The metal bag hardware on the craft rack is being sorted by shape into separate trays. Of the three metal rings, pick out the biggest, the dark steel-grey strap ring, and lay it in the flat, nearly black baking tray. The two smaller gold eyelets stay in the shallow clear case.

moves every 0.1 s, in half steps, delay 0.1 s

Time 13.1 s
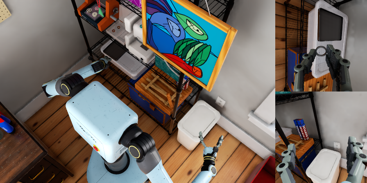C562 R594901379518511598597513481104e533854277 L426914526516571568547434558024e349867444

R500542500e508534499 L500542500e496534506
R500538500e510528499 L500536500e493530511
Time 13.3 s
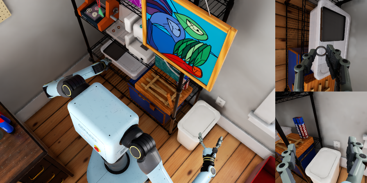C562 R594905379518511598597513481104e534858277 L426918526516571568547434558024e349871444

R500530500e515520495 L500530500e488524516
R500522500e513512496 L500520500e490516514
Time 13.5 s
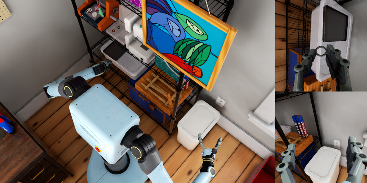C562 R594909379518511598597513481104e535861277 L426922526516571568547434558024e349874446

R500512500e508510498 L500514500e496510508
R500504500 L500504500502500499500
